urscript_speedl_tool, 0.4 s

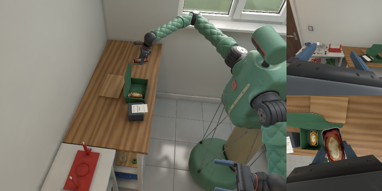R -17 1034 1324, -34 94 -4, -13 0 99, 54. L 296 819 332, -97 7 23, 24 11 97, 110. Base. Camera 1274, 0 73 68, 100 0 0

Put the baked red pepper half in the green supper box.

speedl(in_tool([-0.024, -0.124, 0.187, -0.12, 0.00, 0.38]), a=5) # right
rq_move(135) # right
speedl(in_tool([-0.001, -0.001, 0.000, 0.00, 0.00, 0.00]), a=5) # left
rq_move(0) # left
set_base([0.000, 0.000, 0.000])
